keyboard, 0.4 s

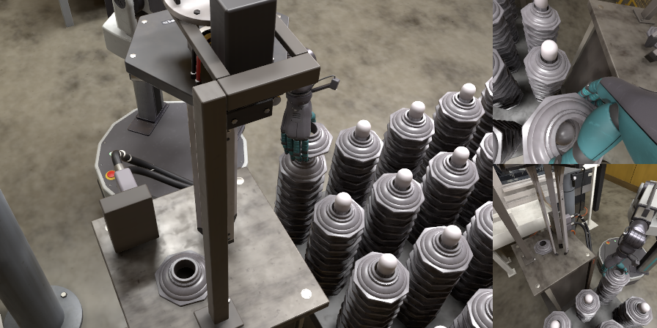R 187 1103 1021, 28 90 32, -24 39 -89, 93, tips 15 -7 123, 21 108 116, 4 107 122, -13 109 117, -28 100 99. Camera 1161, 1 77 64, 100 -2 0

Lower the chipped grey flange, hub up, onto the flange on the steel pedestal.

> a23 r12 s12 e1 x8
